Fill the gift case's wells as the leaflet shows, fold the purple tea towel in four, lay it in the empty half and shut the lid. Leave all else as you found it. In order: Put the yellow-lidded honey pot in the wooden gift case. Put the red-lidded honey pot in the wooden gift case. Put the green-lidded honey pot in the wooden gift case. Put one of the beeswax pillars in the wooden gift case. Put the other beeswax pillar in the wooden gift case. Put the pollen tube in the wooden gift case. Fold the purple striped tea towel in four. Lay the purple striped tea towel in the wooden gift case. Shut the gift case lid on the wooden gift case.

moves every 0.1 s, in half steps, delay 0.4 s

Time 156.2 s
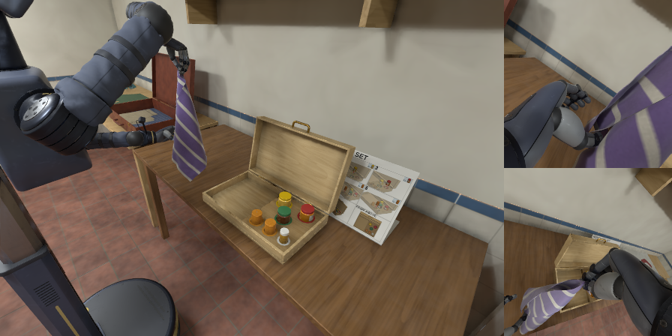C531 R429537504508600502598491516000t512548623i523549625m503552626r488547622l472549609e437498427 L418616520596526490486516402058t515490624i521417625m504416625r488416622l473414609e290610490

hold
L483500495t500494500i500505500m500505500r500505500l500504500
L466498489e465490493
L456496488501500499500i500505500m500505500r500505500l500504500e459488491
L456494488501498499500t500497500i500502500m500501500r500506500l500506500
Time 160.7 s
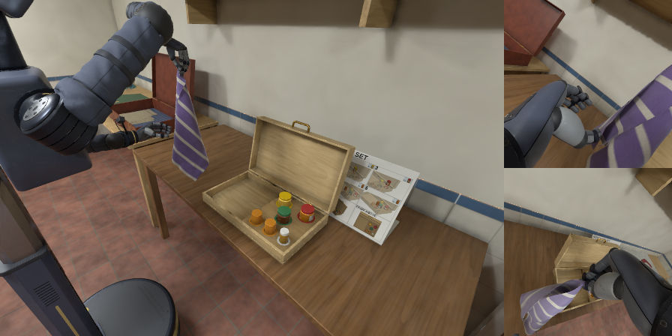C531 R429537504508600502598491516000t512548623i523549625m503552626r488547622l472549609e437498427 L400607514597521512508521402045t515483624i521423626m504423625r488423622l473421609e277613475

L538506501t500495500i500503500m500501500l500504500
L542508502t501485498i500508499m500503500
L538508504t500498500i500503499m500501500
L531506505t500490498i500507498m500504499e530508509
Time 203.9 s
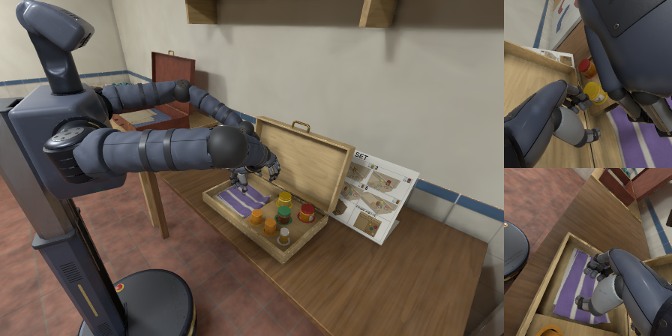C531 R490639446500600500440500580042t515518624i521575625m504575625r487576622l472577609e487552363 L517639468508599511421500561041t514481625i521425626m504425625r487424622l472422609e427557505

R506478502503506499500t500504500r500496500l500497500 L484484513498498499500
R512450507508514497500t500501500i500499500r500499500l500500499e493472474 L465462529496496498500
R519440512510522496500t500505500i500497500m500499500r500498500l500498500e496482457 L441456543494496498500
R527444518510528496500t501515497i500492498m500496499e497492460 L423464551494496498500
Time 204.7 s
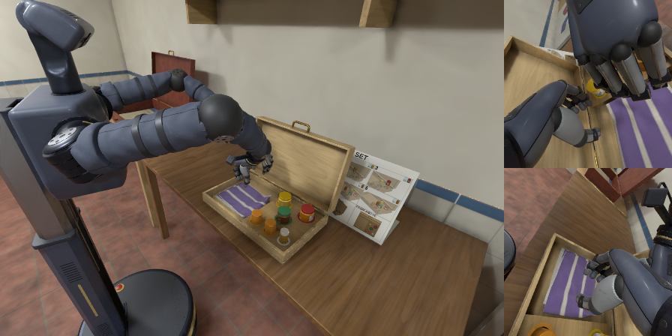C531 R493629448503600505451497587035t515523624i521572625m504574625r487573622l472575609e484538366 L507631475510599508419503559041t515481625i521425626m504425625r487424622l472422609e422548513

R534450522513530495500t500499500 L415472556494494500500
R533452524513530495500 L415472556494494500500
R535452525514532493500 L414474558494496500500
R535450525514532493500 L414476558494496498500
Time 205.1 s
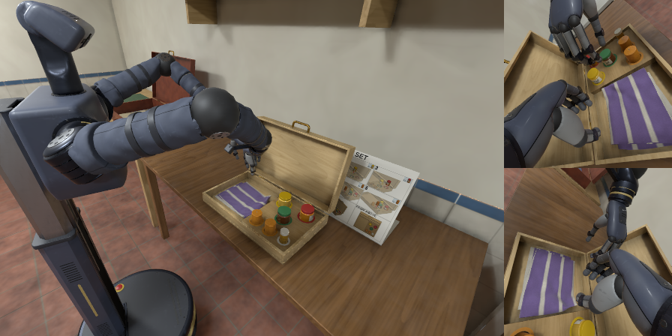C531 R502618454509599514474489596034t515523625i521571626m504571626r487572622l472574609e483533361 L488625488511599505416507554041t515481625i521425626m504425625r487424622l472422609e406535526

R533450524513532495500 L414474558494494498500
R532452522513532495500 L416474559494494500500
R525462519510524496500 L434480545496496500500e394544532
R516476513506514496500 L459488527497498501500e432536518
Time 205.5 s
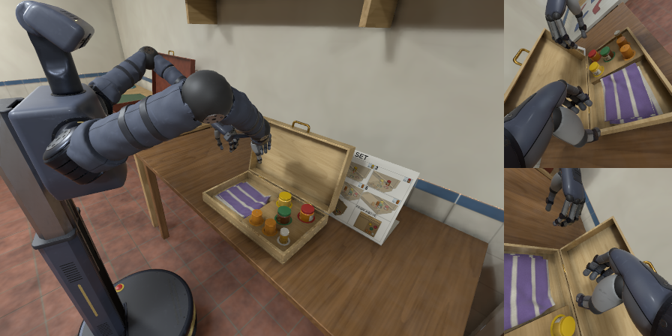C531 R510607459518596521497479598034t515522624i521571625m504572625r487572622l472574609e480526362 L469619500513599500414511550041t515481625i521425626m504425625r487424622l472422609e385530538

R513488505503510497500 L475494518e457530511
R512490503503508499500e498496504 L481494516499498502500
R511486505503508499500 L479494515498498499500
R510484506503510497500 L476492516e462528504
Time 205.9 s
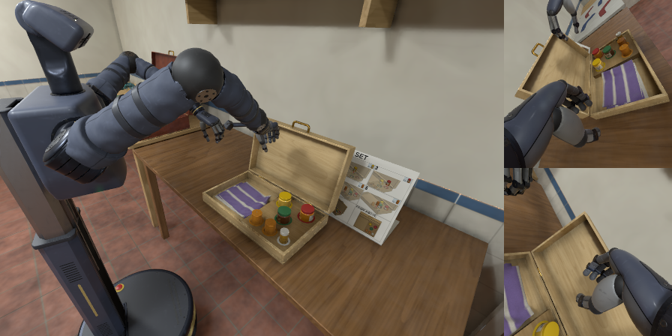C531 R516597465525594525516471594034t515522624i521571625m504572625r487572622l472574609e476518367 L453614511515599496413515546041t515481625i521425626m504425625r487424622l472422609e359536546

R505484509505508498500 L474492515498498499500e460532503
R513480512505512498500 L468490521497498501500e447540502
R526466517510524497500 L452484532496498500500e428552497
R531456524513530495500e492488520 L446484536496496498500e419554491
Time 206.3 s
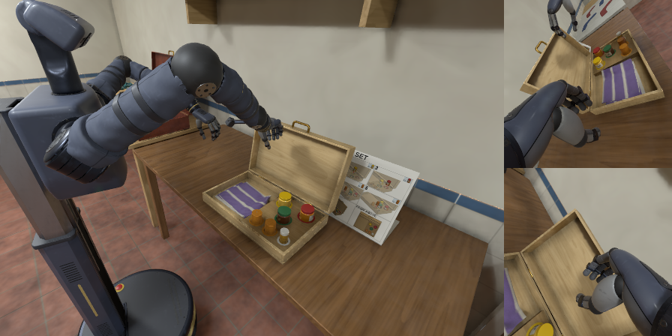C531 R519594465528593525522469592034t515522624i521571625m504572625r487572622l472574609e474516369 L448613514515599496412515545041t515481625i521425626m504425625r487424622l472422609e350541548

R533450526514532493500e494494519 L456486529496496498500e440542489
R535450530513532495500e497500523 L472492517
R543454533513530495500e503508529 L491496505
R549462539510526496500e509520536
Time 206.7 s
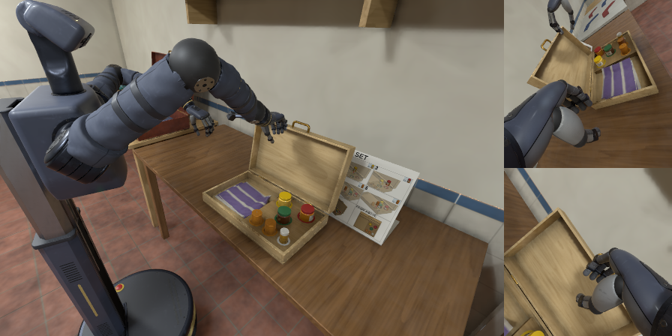C531 R523588469533591526534462586035t515522624i521571625m504572625r487572622l472574609e473514371 L440610520516599493411517543041t515481625i521425626m504425625r487424622l472422609e337551548

R552474547506518496500e513532542
R550484553503510497500e515540549
R547490554e515544549
R541494547e514546545
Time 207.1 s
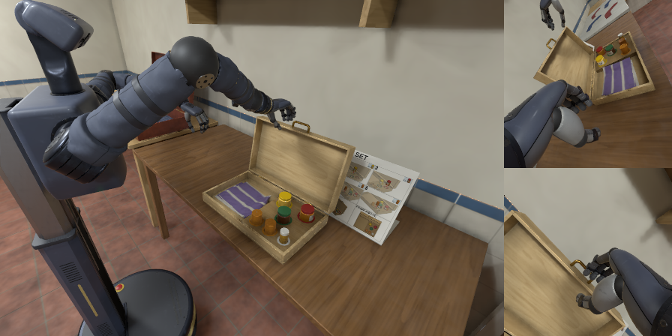C531 R532577476544586526551453572035t515522624i521571625m504572625r487572622l472574609e472514377 L434608523516598492411518542041t515481625i521425626m504425625r487424622l472422609e328557546

R533498535e512540533
R521500522e509530521
hold
L498500499
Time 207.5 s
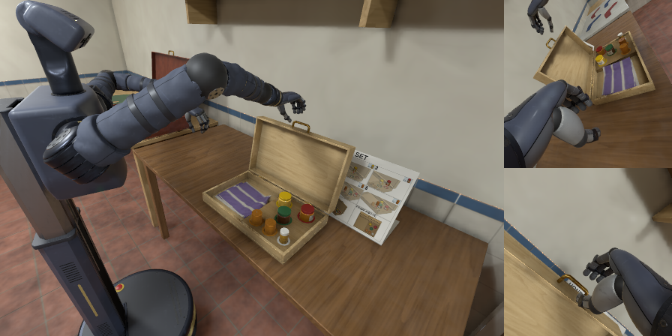C531 R542574486546585524555451567035t515522624i521571625m504572625r487572622l472574609e475522387 L435608523516598493411518542041t515481625i521425626m504425625r487424622l472422609e328557546

hold
hold
R507514503e508518501
R515528506e516540502
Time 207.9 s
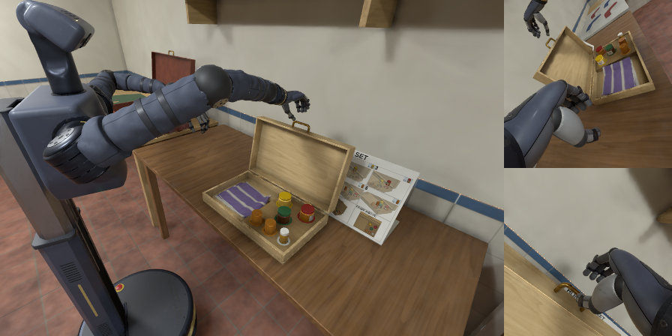C531 R547574491546585525555451568035t515522624i521571625m504572625r487572622l472574609e477528392 L435608523516598493411518542041t515481625i521425626m504425625r487424622l472422609e328556546

R517538507e517548505
R517538507e515546506
R515532506e510540506
R511522505e507532505
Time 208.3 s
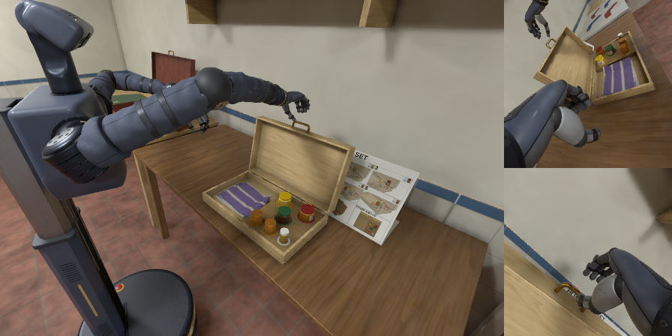C531 R547576492546585525555451568035t515522624i521571625m504572625r487572622l472574609e477529392 L434608523516598492411518542041t515481625i521425626m504425625r487424622l472422609e328556546

R504512502e504516502
Re500500500
hold
Rt500504500i500496500m500496500r500495500l500496500
